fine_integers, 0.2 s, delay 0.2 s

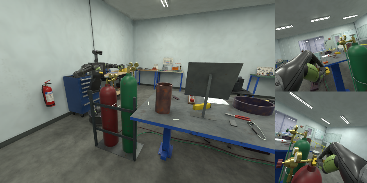R 541 -202 1178, 74 18 -65, 67 -34 66, 1, tips 16 35 124, 16 57 125, 7 45 63, -10 43 56, -22 42 51. L 536 199 1179, 74 -21 -64, -67 -34 -66, 1, tips 15 -35 124, 16 -57 126, 6 -45 63, -10 -43 56, -22 -41 51. Base. Camera 2204 -1109 1402, -66 69 -29, 72 69 1
54123,-20159,117789,20574,15609,10883,126,1566,3482,12416,1631,5716,12546,655,4502,6273,-1049,4309,5560,-2206,4210,5081,53630,19851,117893,-20601,15777,-11261,136,1477,-3453,12359,1618,-5690,12554,646,-4488,6254,-983,-4307,5563,-2179,-4130,5070,0,0,0

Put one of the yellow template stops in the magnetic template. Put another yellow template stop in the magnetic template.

54017,-20109,117857,20567,15608,10886,0,1905,6678,10922,2320,2187,10460,647,4431,6333,-1066,4343,5537,-2164,4206,5080,53523,19890,117941,-20588,15774,-11269,0,1877,-6453,10959,2318,-2190,10455,642,-4486,6239,-1014,-4249,5585,-2121,-4083,5099,563,10728,-920
